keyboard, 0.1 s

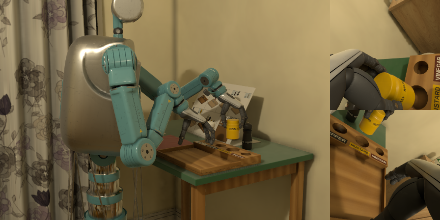R 113 401 1596, 0 100 0, 99 0 14, 96, tips 15 -12 123, 21 106 124, 4 106 125. L 282 374 1765, 1 100 1, -98 0 19, 46, tips 16 -15 125, 22 -76 126, 4 -75 126. Base. Camera 1294, 0 17 98, 100 1 0

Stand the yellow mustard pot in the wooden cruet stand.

L> f11 s3 x15
